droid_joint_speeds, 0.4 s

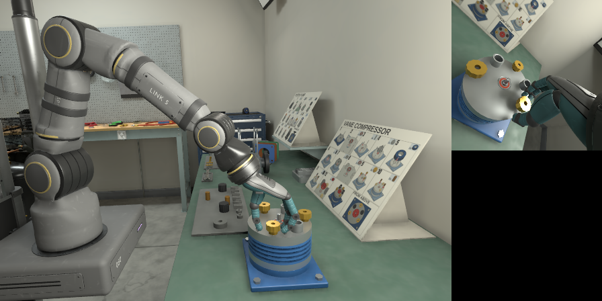R joints 17 12 4 117 8 15 -13, 502 -84 116, -2 0 -100, 99 -14 -2, 35, tips 13 15 105, 20 63 106, 5 63 105. Torso joints 486. Base. Camera 407 -560 368, 2 98 -20, 100 -3 -4

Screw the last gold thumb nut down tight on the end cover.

[0.90, 0.47, 0.75, -0.51, 0.48, 0.92, -2.08, 0.56, 0.000, 0.000, 0.000, 0.000, 0.000, 0.000, 0.000, 0.000, 0.000, 0.000, 0.000, 0.000, 0.000]
